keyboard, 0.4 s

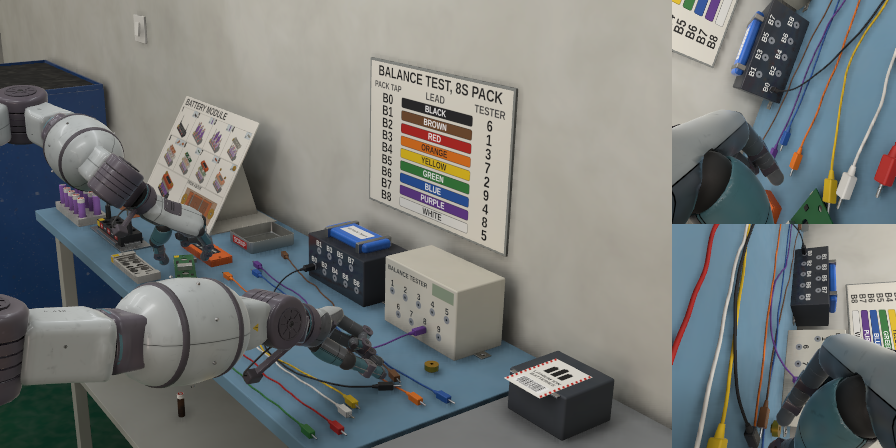R 63 715 1368, 79 61 6, -1 -8 100, 6, tips 21 39 153, 24 76 155, 9 54 93. L -324 700 1829, -6 87 49, -98 4 -18, 41, tips 21 -16 153, 21 -100 155, 9 -54 93. Base. Camera 763, 0 32 95, 100 0 0

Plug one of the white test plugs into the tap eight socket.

R> d1 f2 s1 L> f3 x1
